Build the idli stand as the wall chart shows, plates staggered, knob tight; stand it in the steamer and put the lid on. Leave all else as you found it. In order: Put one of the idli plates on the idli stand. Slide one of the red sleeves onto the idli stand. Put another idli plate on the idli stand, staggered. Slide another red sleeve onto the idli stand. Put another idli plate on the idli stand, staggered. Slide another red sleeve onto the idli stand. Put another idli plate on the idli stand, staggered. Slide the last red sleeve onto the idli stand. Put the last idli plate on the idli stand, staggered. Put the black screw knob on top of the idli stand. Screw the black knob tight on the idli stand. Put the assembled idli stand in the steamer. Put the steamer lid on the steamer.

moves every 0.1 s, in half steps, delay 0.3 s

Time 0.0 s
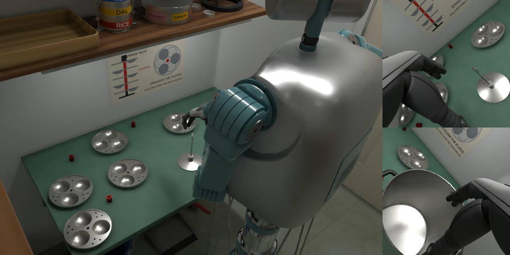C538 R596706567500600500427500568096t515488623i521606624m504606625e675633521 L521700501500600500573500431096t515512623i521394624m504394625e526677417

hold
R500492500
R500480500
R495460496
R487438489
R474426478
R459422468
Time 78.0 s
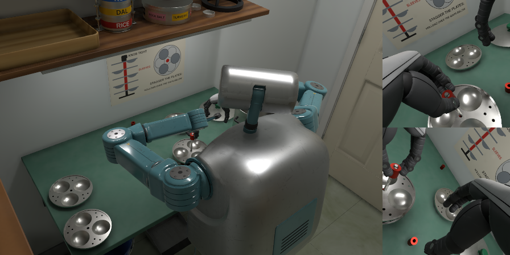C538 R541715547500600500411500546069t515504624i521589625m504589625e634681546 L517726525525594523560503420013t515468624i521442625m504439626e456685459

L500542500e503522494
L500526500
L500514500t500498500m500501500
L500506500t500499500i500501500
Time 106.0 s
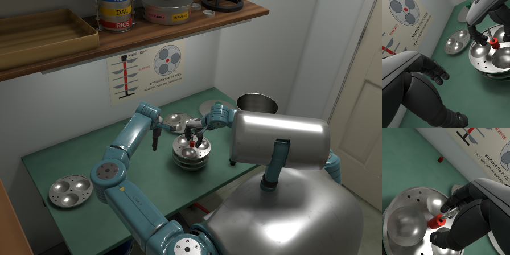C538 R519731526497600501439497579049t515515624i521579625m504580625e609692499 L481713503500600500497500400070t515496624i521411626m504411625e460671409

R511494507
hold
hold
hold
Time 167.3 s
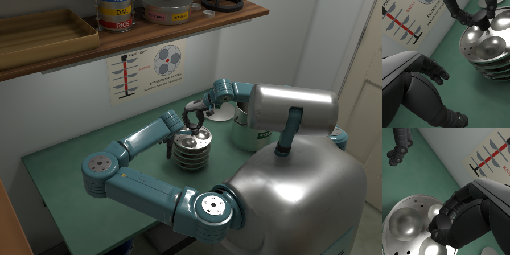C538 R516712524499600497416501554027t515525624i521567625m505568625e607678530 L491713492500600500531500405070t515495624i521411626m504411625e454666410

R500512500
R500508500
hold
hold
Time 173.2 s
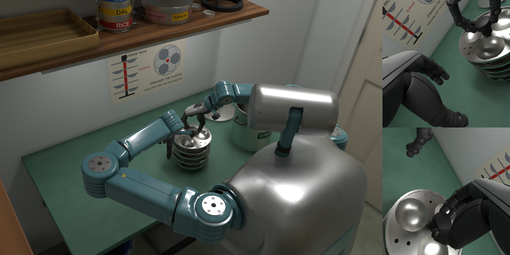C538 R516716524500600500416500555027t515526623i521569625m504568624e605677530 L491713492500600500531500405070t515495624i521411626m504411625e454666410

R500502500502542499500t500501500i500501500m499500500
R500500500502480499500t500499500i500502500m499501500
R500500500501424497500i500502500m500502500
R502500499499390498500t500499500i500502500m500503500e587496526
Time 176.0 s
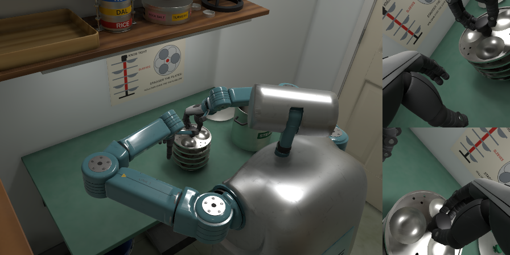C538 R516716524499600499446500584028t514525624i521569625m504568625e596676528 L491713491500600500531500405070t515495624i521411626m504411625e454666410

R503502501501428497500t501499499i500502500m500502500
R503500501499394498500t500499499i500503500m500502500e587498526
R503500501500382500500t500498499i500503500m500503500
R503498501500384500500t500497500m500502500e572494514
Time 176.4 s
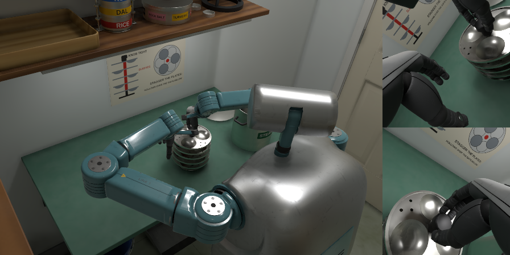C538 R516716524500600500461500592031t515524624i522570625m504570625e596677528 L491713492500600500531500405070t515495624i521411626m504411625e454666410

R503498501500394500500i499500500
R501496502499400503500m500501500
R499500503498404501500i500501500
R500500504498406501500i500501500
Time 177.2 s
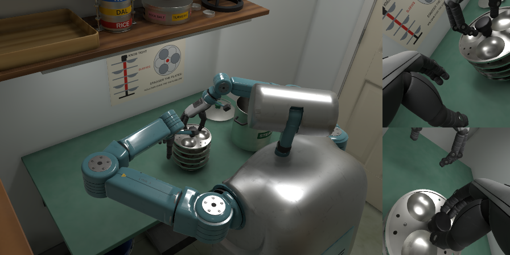C538 R517716525501600500407500463037t515521624i521573625m504573625e606679530 L491713492500600500531500405070t515495624i521411626m504411625e454666410

hold
R501500502500498500500
hold
hold
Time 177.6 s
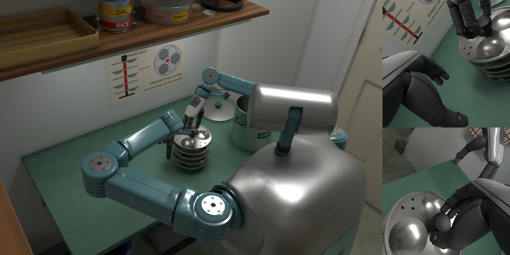C538 R517716525500600500439500421038t515520624i521573625m504573625e596678527 L491713492500600500531500405070t515495624i521411626m504411625e454666410

Rt500504500i500496500m500496500
hold
Ri500496500m500496500
Rt500501500i500499500m501500500
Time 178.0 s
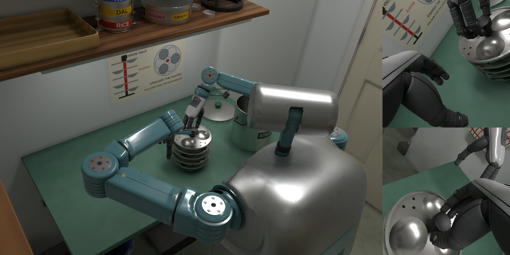C538 R516716525500600499439499421037t515521624i521573625m504573625e596678527 L491713492500600500531500405070t515495624i521411626m504411625e454666410

Rt501514497i500491498m500497499
Rt502526492i500483495m500493497
Rt503526492i499483495m500492498
Rt502525492i499482495m501491498
R500500500502520499500t502524493m501492498
R500502500502564499500t502522493i499484495m500493498
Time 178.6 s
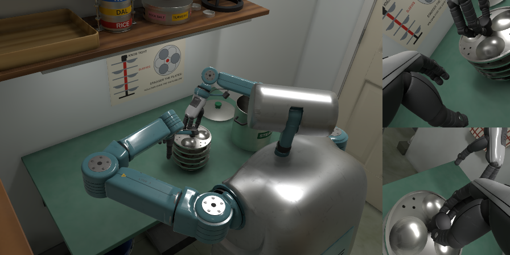C538 R517716525500600500439499421027t515527623i521569625m504568624e596678527 L491713492500600500531500405070t515495624i521411626m504411625e454666410

R500504500502596499500t502518495i499488497m500495498
R500506500500600500500t502515496i499490497m500496499
R500506500498598501500t502514497i500490498
R500506500498596501500t501512497i500491498m500497499
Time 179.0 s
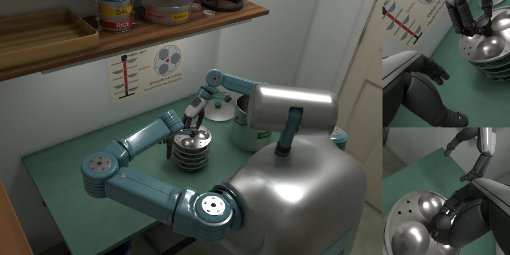C538 R517716525501600501413501452027t515526624i521568625m504568625e605678530 L491713492500600500531500405070t515495624i521411626m504411625e454666409

R500506500500596500500i500492498
R498506501499600498500t502511497
R498506501499610498500i499492498
R498506501500618500500t503513497i499491498
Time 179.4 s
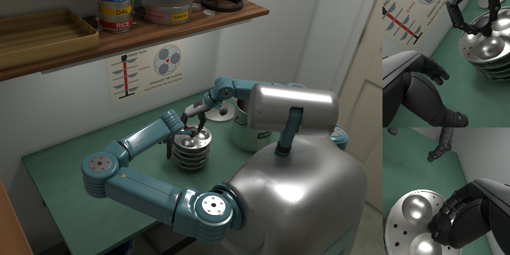C538 R516716524500600500402500521027t514526624i522569625m504569625e611675531 L491713492500600500531500405070t515495624i521411626m504411625e454666410

R498506501502620499500t503518496i499488497m500495499
R498504501502606499500t502512497i499492498m500496499e410498471
R500502500502562499500t500503500i500498500m500499500
R500502500502508499500t500499500i500501500m500501500
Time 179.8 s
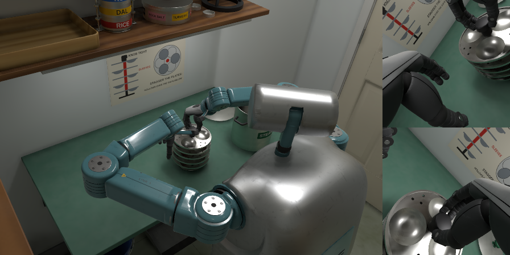C538 R516716524500600499450501587027t514525624i521568625m504568624e598675528 L491713492500600500531500405070t515495624i521411626m504411625e454666410

R500500500499446498500t501498500i500502500m500502500
R500500500499400498500t501498500i500502500m500503500
R503500501500382500500t500498500i500503500e590500524
R503500501500382500500m500502500
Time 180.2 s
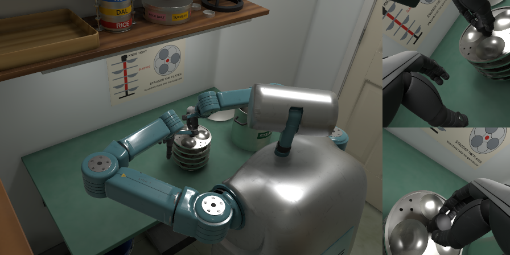C538 R516716524500600499458501591031t514524624i521570625m504570625e595675527 L491713492500600500531500405070t515495624i521411626m504411625e454666410

R503498501500390500500e553494508
R501498502501398502500t500499500m500501500
R499498503499402503500t500499500i500501500m500501500
R499500503498404501500
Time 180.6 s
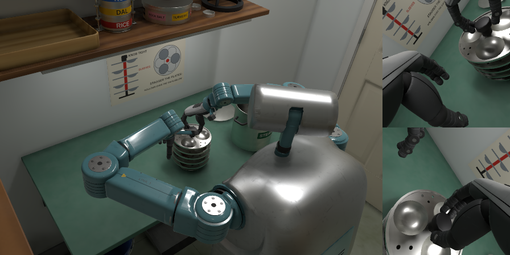C538 R516716524501600500404502529035t514522624i521572625m504572625e610675531 L491713492500600500531500405070t515495624i521411626m504411625e454666410

R499500503500404500500t501504500i500496500m500497500
R501500502500398500500m501496500
R502502499500400500500i500495500
R499500498501434502500t501503499i500498499m500501500
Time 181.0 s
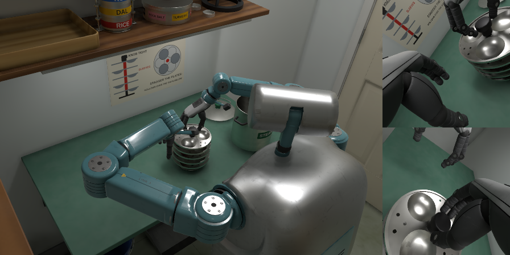C538 R516716525501600500409501459036t514522624i521573625m504572625e607677530 L491713492500600500531500405070t515495624i521411626m504411625e454666410

R500500500501482502500t501517496i499490498m500497499
R501502502502542499500t502531489i499482494m500492497e539496512
R500504500502586499500t502534487i499479493m500490497
R499504498500600500500t502527491i499481495
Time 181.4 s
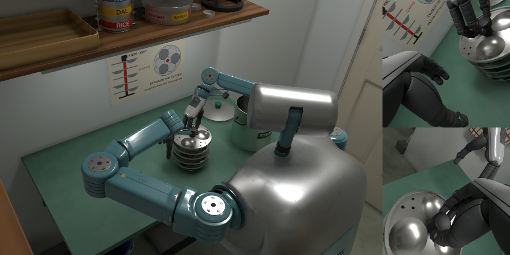C538 R516716525500600500437500422030t516525624i521569625m504570625e596678527 L491713492500600500531500405070t515495624i521411626m504411625e454666410

R497504499498596501500t502525492i499482495m500492498
R497506499500594500500i499484495m501493498
R498506501500594500500t503522493i499486496m501495498
R498506501500596500500t503516496i499490498m501497499
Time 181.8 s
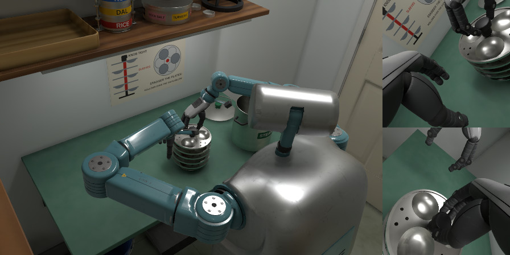C538 R516716524501600500403501478026t514526624i521568625m504568624e610676531 L491713492500600500531500405070t515495624i521411626m504411625e454666409

R498506501500604500500t503512497i499493498m500498499
R497506502500614500500t503509498i499495499m500498500
R497506502500620500500t502508498m500498500
R497506502502620499500t502509498e401498472
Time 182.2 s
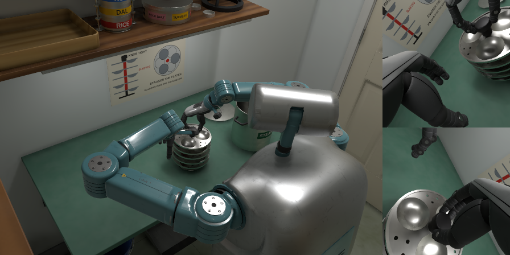C538 R516716524500600499412501548027t514526624i522569625m504569624e609673531 L491713492500600500531500405070t515495624i521411626m504411625e454666410

R498504501502586499500t501505500i500498500m500499500
R498500501t500501500i500501500m500500499
R501500502499474498500t501499500i500501500m500501500
R500500500501418497500t501499500i500502500m500502500
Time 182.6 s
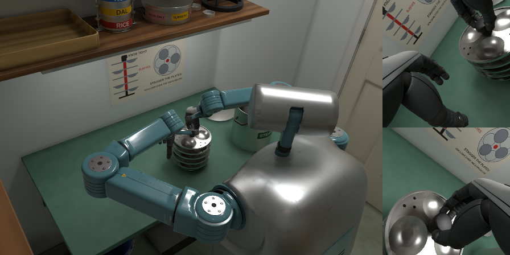C538 R516716524499600500472500596029t513525624i521569625m504569625e592673526 L491713491500600500531500405070t515495624i521411626m504411625e454666410

R503500501501390497500t501498500i500503500m500503500e586500524
R503500501499382498500t500498500m500503500
R503500501500386500500m500501500e567496512
R501500502501398502500t500498500
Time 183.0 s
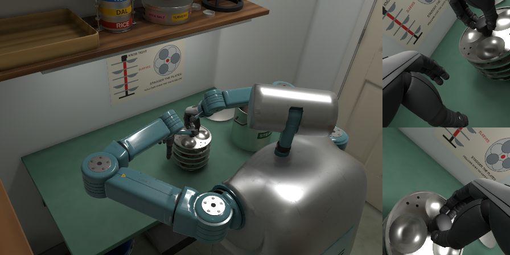C538 R516716524501600500432501573033t514523624i521571625m504571625e602673530 L491713492500600500531500405070t515495624i521411626m504411625e454666409

R502498503498406501500t501498500i500501500m500501500
R501500502498408501500t501499500
R501500502500408500500
R499500503500404500500
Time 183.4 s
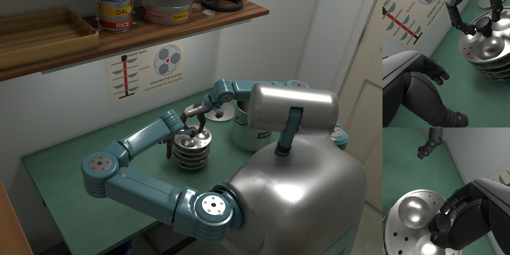C538 R516716524501600500400501504036t514521624i521572625m504572625e612674531 L491713492500600500531500405070t515495624i521411626m504411625e454666409

R501500502500396500500
R500500500501408502500
R499500498501448502500
R499500498500484500500
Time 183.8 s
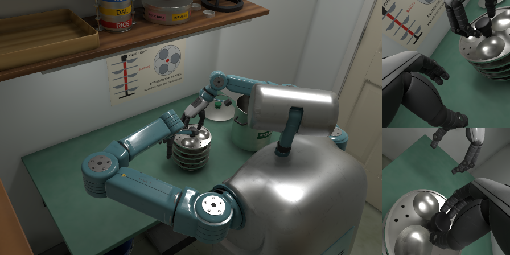C538 R516716525501600500422501437038t515520624i521573625m504573625e602677529 L491713492500600500531500405070t515495624i521411626m504411625e454666410

hold
hold
Rt500505500i500496500m500497500
Ri500495500m500496500
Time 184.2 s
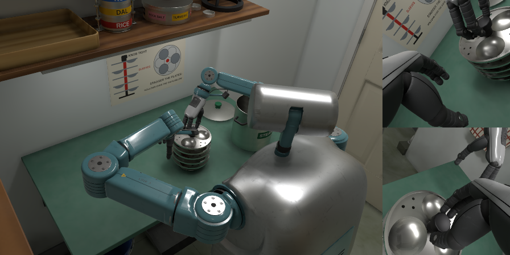C538 R516716525500600500439500421038t515520624i521573625m504573625e595677527 L491713492500600500531500405070t515495624i521411626m504411625e454666410

Rt500505500m500496501
Ri500498500m500500501
Rt502517495i499489497m500496498
Rt503530489i499481493m500492496
R500502500500516500500t503530489i499481494e517494506
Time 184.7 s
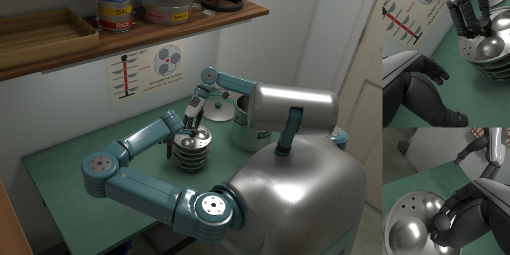C538 R516716525500600500438500421031t515524624i521570626m504570625e596677527 L491713492500600500531500405070t515495624i521411626m504411625e454666410

R500502500502558499500t503528490i499480494m501493498
R500504500502592499500t503526491i499481494
R499504498500600500500t503524492i499482495
R497506499498596501500t503521494i499484496m500495499
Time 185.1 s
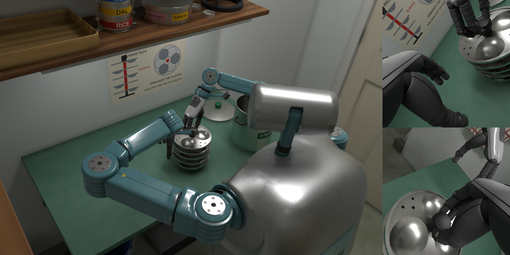C538 R516716525501600501425501434026t515527624i521569625m504568624e601676529 L491713492500600500531500405070t515495624i521411626m504411625e454666410

R497506499498592501500t502517495i499488497m500496499
R499506498500592500500t502515497i499490498m500498500
R497506499500594500500t502511497i500492498m500499500
R498506501500602500500t503511498
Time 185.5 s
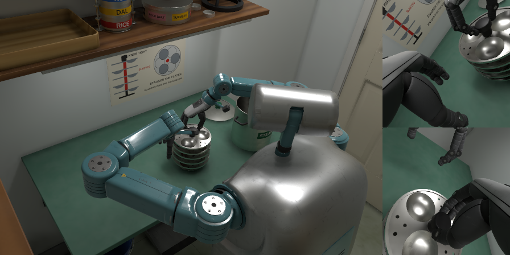C538 R516716524501600500400501500027t514526624i521569625m504568624e612673531 L491713492500600500531500405070t515495624i521411626m504411625e454666409

R497506502499610498500t503510498m500499500
R497506502499616498500t504513497i499491498m500498500
R497506502502616499500t503512497i499492498e403498473
R498504501502582499500t502505499i500497500m500499500
